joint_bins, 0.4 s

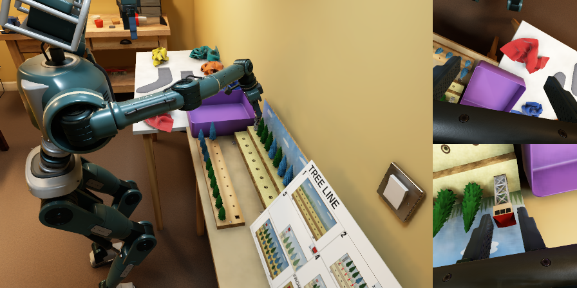R joints 95 0 -101 30 -94 73 -134, 707 -98 134, 37 -9 -92, 24 97 0, 33. L joints 154 31 -99 99 149 -105 72, 270 104 445, 0 0 -100, 0 100 0, 110. Torso joints 332. Base. Camera 86 -974 758, 35 71 -61, 90 -42 3

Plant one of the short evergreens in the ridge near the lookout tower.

150 177 125 241 123 142 187 77 128 128 128 128 128 128 128 255 128 128 128 128
